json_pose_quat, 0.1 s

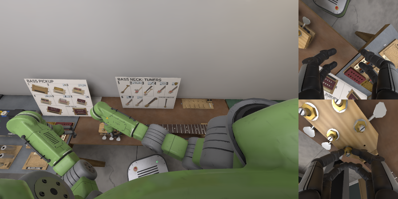R 361 123 64, -18 -11 -98, 52 -85 0, 14, tips 18 -15 146, 18 15 145, -18 6 143, -18 -6 143. L 386 412 134, 0 -1 -100, -39 92 0, 55, tips 19 36 147, 18 -36 147, -18 -36 147, -18 35 147. Base. Head -16 57. Camera 100 -17 798, 52 -15 -84, -28 -96 0
{"right": {"position": [0.361, 0.123, 0.064], "rotation": [0.027, 0.957, 0.271, -0.101], "gripper": 0.014, "thumb": [0.018, -0.015, 0.146], "index": [0.018, 0.015, 0.145], "middle": [-0.018, 0.006, 0.143], "ring": [-0.018, -0.006, 0.143]}, "left": {"position": [0.386, 0.412, 0.134], "rotation": [0.001, 0.199, -0.980, 0.002], "gripper": 0.055, "thumb": [0.019, 0.036, 0.147], "index": [0.018, -0.036, 0.147], "middle": [-0.018, -0.036, 0.147], "ring": [-0.018, 0.035, 0.147]}, "base": [0.000, 0.000, 0.000], "head": [-0.279, 0.995]}

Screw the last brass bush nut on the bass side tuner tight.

{"right": {"position": [0.358, 0.131, 0.064], "rotation": [0.002, 0.994, 0.020, -0.105], "gripper": 0.000, "thumb": [0.018, -0.006, 0.142], "index": [0.018, 0.001, 0.140], "middle": [-0.018, -0.002, 0.140], "ring": [-0.018, 0.000, 0.140]}, "left": {"index": [0.018, -0.035, 0.146]}}
